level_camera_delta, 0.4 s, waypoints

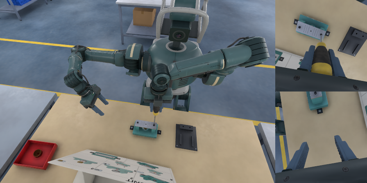R -177 646 477, 49 86 -10, -18 -1 -98, 60. L 80 579 421, 1 100 1, 100 -1 -6, 29. Base. Camera 790, 0 74 67, 100 1 0

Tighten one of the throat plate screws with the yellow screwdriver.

R500500500500499501500 L501501499499397499471 B501500500
